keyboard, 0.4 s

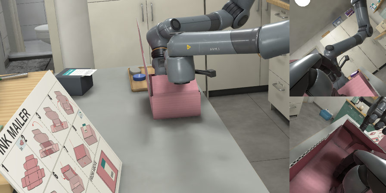R 47 523 1397, -1 100 -1, 7 0 -100, 22, tips 17 27 123, 25 64 124, 6 66 125, -14 66 121. L 78 403 1295, -3 73 68, 3 68 -73, 42, tips 17 -17 124, 26 -76 125, 6 -76 124, -15 -76 121. Base. Camera 1321, -2 35 94, 100 7 0

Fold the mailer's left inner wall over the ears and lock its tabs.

R> x1 thumb 0 1 1 index 0 2 1 L> d1 f11 s16 i2 x2
